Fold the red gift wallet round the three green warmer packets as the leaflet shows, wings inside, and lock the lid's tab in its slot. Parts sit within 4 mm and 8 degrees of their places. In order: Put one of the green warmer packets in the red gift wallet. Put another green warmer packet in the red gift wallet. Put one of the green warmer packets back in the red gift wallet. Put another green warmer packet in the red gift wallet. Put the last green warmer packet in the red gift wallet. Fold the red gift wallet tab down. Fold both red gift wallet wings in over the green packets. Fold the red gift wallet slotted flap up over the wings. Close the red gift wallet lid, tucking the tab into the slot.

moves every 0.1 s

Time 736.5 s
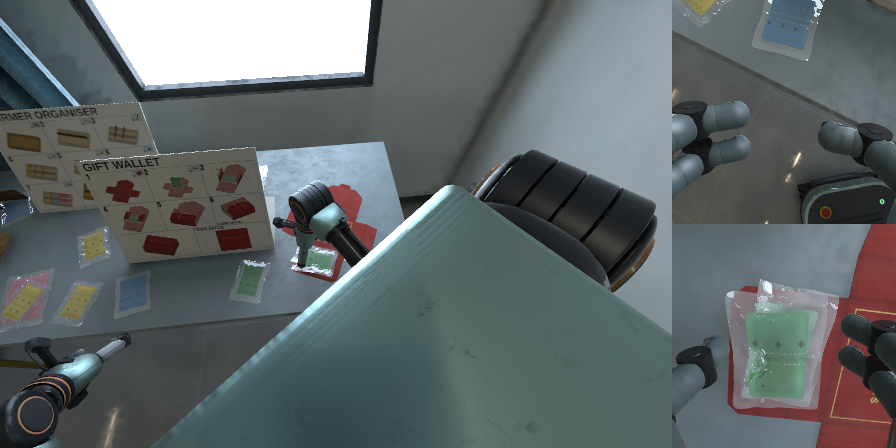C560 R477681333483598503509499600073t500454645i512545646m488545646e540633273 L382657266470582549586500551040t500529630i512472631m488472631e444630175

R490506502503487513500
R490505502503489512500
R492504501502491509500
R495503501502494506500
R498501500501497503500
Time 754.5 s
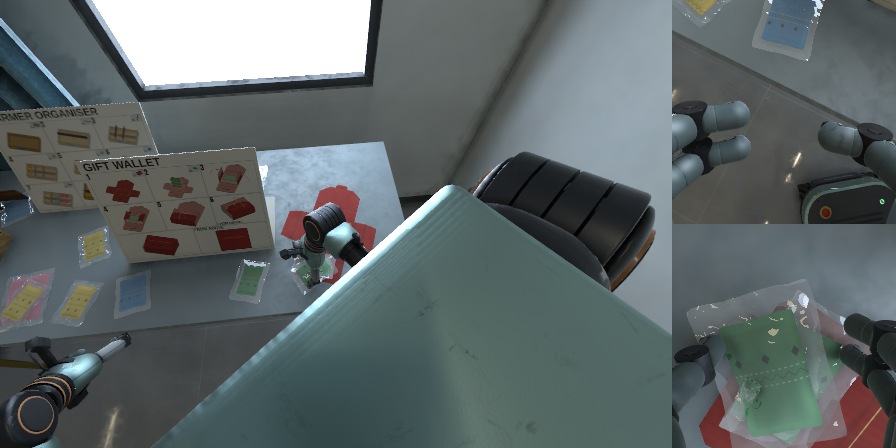C560 R477690322473596494461495592081t500449647i512547647m488548648e547632267 L382657266470582549586500551040t500529630i512472631m488472631e444630175

R502503498m500507499
hold
Rt500497499m500503499
Rt500498499m500502499
Rt500499499m500501499
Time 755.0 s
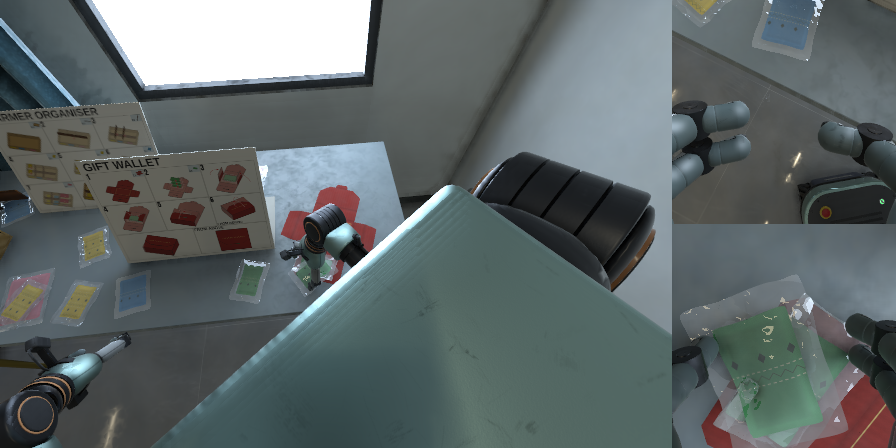C560 R477691322473596494461495592087t500446646i512548647m488552647e547632267 L382657266470582549586500551040t500529630i512472631m488472631e444630175

Rt500500499m500500499
Rt500501499m500499499
hold
R501502499499500500500t500502500m500498500
R502502498498500499500t500503500m500498500
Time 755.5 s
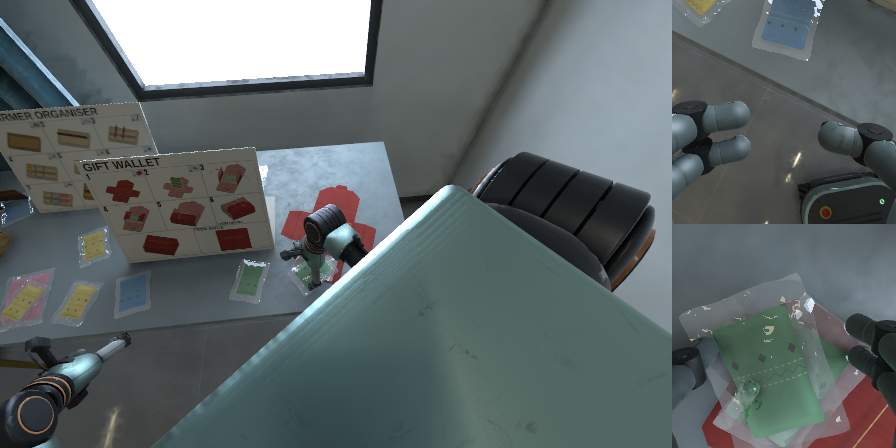C560 R477691322473596494462495592086t500447645i512548647m488551646e547632267 L382657266470582549586500551040t500529630i512472631m488472631e444630175

R502502497497500499500t500501501i500503500m500500501
R502503497
R502503497t500497501i500504500m500502501
R502503496499501500500m500501501
R501503496t500494500i500504500m500503501
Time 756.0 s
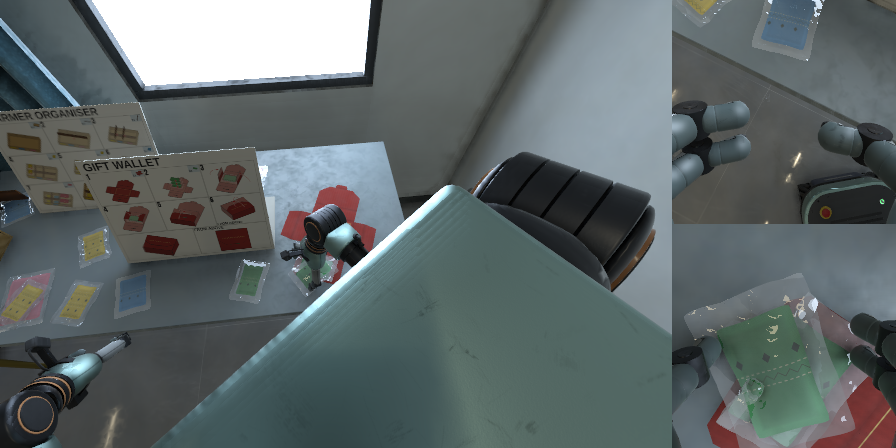C560 R478691321473596493462497593087t500448646i512551647m488553646e547632267 L382657266470582549586500551040t500529630i512472631m488472631e444630175

R501503496t500494500
R502503495499500499500t500491500i500504500m500504501
R502503495t500492499i500503500
R501503495t500491499i500504500m500504501
R501503496499500500500
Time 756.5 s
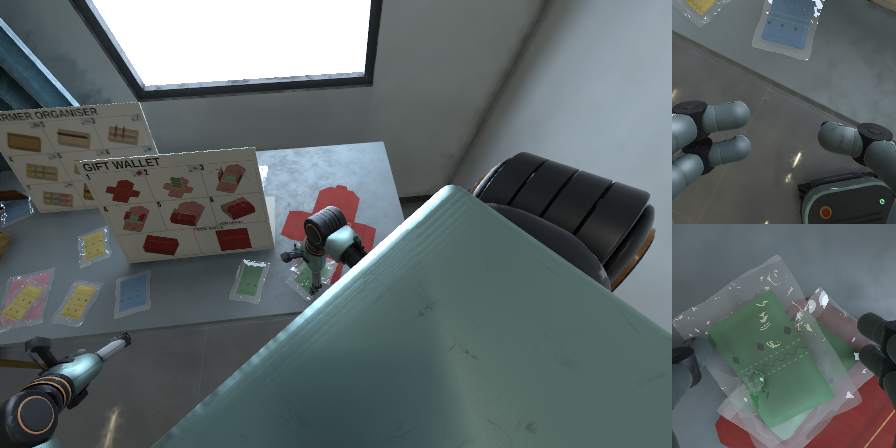C560 R478691320474596493463497593100t500441646i512556647m488560646e547632266 L382657266470582549586500551040t500529630i512472631m488472631e444630175

R501503496t500492499i500505500m500502501
R501504496498500500500t500493499
R501504496
hold
R500503498498500500500t500499499
